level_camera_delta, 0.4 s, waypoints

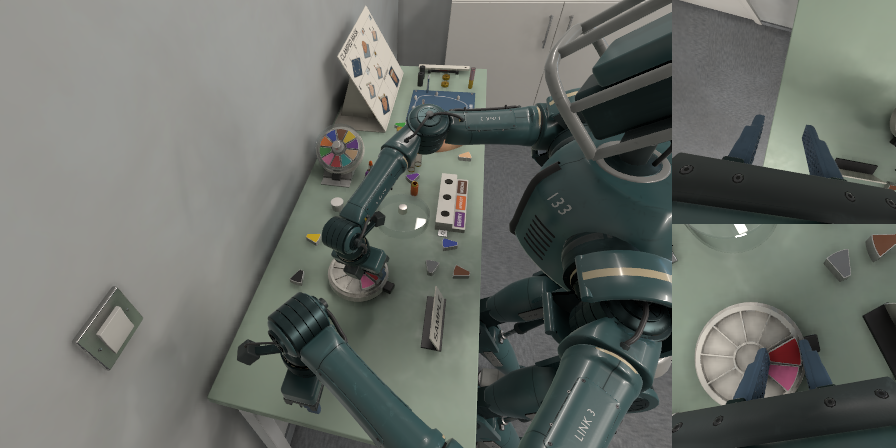R 19 771 559, 28 93 25, 85 -12 -51, 37. L -84 650 246, 0 100 0, 26 0 97, 47. Base. Camera 1620, -6 73 68, 100 9 0

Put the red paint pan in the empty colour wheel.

R498504501504500506493 L500500500 B500500500
